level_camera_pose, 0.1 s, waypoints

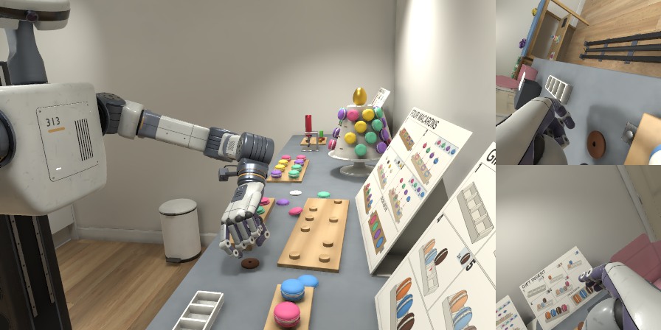R -306 30 313, 78 31 55, 59 -7 -80, 96, tips 15 -12 123, 21 106 124, 4 106 125, -13 107 122, -28 104 102. L -16 348 662, 29 93 -23, 62 0 78, 31, tips 16 -15 108, 16 -79 108, 7 -44 74, -10 -40 66, -22 -39 59. Base. Camera 377, -2 24 97, 100 7 0
R424508328578531555559493420096t500500500i500500500m500500500r500500500l500500500 L496587415529593477562500578031t500500500i500500500m500500500r500500500l500500500 B500500500

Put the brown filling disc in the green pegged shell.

L496591415529593478562499579032i501501501m500500498 B500501500
